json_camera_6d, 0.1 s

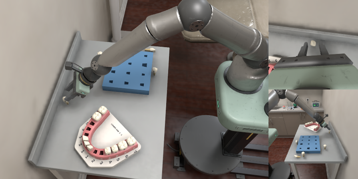R -272 17 996, -69 47 55, -11 -82 56, 39. Base. Camera 904, 0 -57 -82
{"arm": {"position": [-0.272, 0.017, 0.996], "rotation": [-0.715, -0.328, -0.618, -0.112, -0.818, 0.564], "gripper": 0.039}, "base": [0.000, 0.000, 0.000]}

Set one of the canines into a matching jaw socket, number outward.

{"arm": {"position": [-0.280, 0.025, 1.007], "rotation": [-0.714, -0.328, -0.618, -0.112, -0.818, 0.564], "gripper": 0.039}, "base": [0.000, 0.000, 0.000]}
